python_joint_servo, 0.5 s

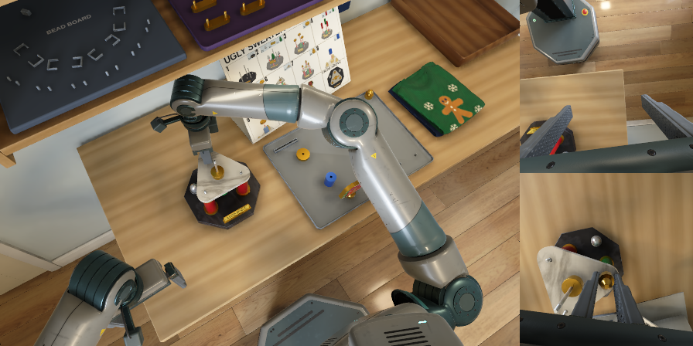R joints 117 3 -105 59 -60 93 -16, 686 19 157, 0 0 -100, 93 -36 0, 27. L joints 152 54 -116 119 -48 98 -120, 404 298 241, 0 0 -100, 0 100 0, 128. Torso joints 485. Base. Camera 204 152 1054, 36 -22 -91, -55 -84 -1
right.servo_j([2.036, 0.056, -1.838, 1.031, -1.055, 1.620, -0.276])
right.gripper.move(0.027)
left.servo_j([2.645, 0.948, -2.017, 2.081, -0.842, 1.704, -2.099])
left.gripper.move(0.128)
torso.move(0.485)
base.move(0.000, 0.000, 0.000)

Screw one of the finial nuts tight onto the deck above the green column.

right.servo_j([2.106, 0.022, -2.006, 1.017, -0.901, 1.539, 0.918])
right.gripper.move(0.000)
left.servo_j([2.643, 0.949, -2.018, 2.081, -0.844, 1.703, -2.100])
